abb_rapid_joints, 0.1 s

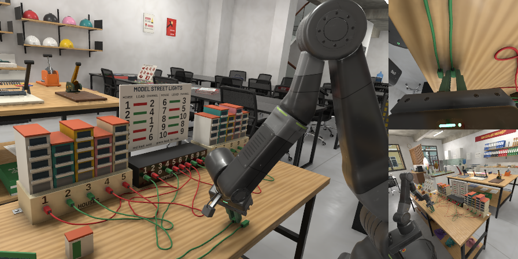R joints -32 36 114 -36 50 144, 426 51 17, 6 -49 -87, 99 13 0, 12. Torso joints 323. Base. Camera 49 663 466, 66 -71 -26, -71 -70 8
MoveAbsJ [-32.3,36.3,113.9,-36.1,49.7,143.6], vmax, fine, tool0;
g_MoveTo 11.8;
Set_torso [323.4];
Set_base [0.0,0.0,0.0];

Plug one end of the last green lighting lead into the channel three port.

MoveAbsJ [-32.6,32.5,113.1,-34.8,53.0,139.1], vmax, fine, tool0;
g_MoveTo 0.0;
